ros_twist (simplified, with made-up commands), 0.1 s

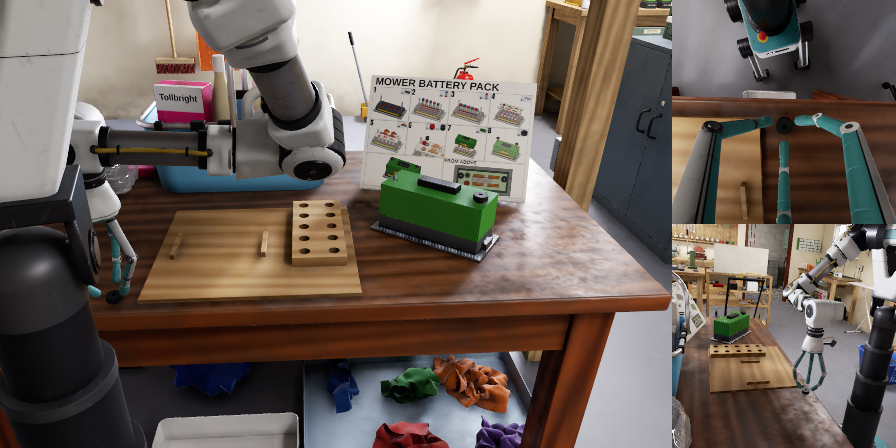R 363 -22 36, 0 0 -100, 68 73 0, 39, tips 0 -26 199, 22 12 199, -23 13 199. Base. Camera -524 -159 596, 84 -27 -47, -31 -95 0

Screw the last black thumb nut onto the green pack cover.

twist: {linear: {x: 0.004, y: 0.001, z: -0.025}, angular: {x: -0.03, y: -0.01, z: -0.04}}
gripper: {position: 0.039}
thumb: {thumb_x: 0.000, thumb_y: 0.000, thumb_z: 0.000}
index: {index_x: 0.000, index_y: 0.000, index_z: 0.000}
middle: {middle_x: 0.000, middle_y: 0.000, middle_z: 0.000}
cmd_vel: {linear: {x: 0.000, y: 0.000}, angular: {z: 0.00}}
